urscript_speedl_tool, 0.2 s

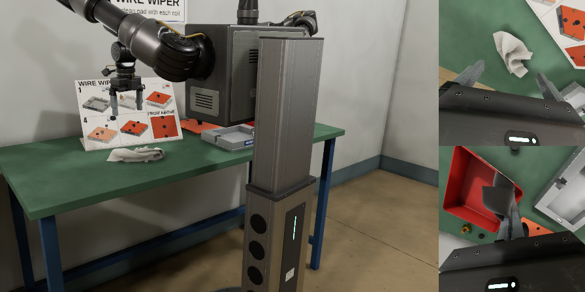R 182 293 1802, 0 100 -1, -10 -1 -99, 5. L -334 292 1317, 0 100 0, 54 0 84, 110. Base. Camera 481, 1 31 95, 100 -2 0

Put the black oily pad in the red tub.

speedl(in_tool([0.059, -0.227, 0.029, 0.00, 0.00, 0.00]), a=5) # right
rq_move(255) # right
speedl(in_tool([0.047, -0.048, 0.033, 0.00, -0.01, -1.48]), a=5) # left
rq_move(0) # left
set_base([0.000, 0.000, 0.00])
